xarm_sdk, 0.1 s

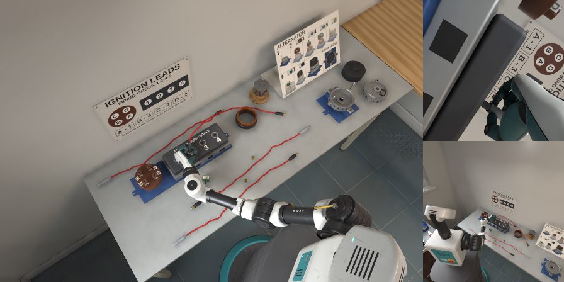R 635 -304 126, 12 -98 -13, 99 12 0, 4, tips 17 32 108, 18 56 111, 7 45 63, -10 43 56, -22 42 51. Base. Camera 275 156 1374, 20 -38 -90, -89 -47 -1
arm.set_servo_cartesian([634.8, -304.1, 126.1, 178.0, 82.3, 94.9])
arm.set_gripper_position(34)
arm.move_thumb(16.8, 31.7, 107.8)
arm.move_index(18.3, 56.1, 111.5)
arm.move_middle(6.7, 45.2, 62.7)
arm.move_ring(-9.9, 43.3, 55.7)
arm.move_little(-21.8, 41.7, 50.6)
base.move(0.0, 0.0, 0.0)

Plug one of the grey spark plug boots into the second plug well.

arm.set_servo_cartesian([634.2, -301.4, 117.0, 180.3, 74.7, 97.3])
arm.set_gripper_position(0)
arm.move_thumb(19.3, 50.7, 96.3)
arm.move_index(24.8, 29.1, 87.0)
arm.move_middle(6.7, 45.2, 62.6)
arm.move_ring(-10.1, 43.5, 55.6)
arm.move_little(-21.4, 41.7, 50.6)
base.move(0.1, 0.1, 0.0)
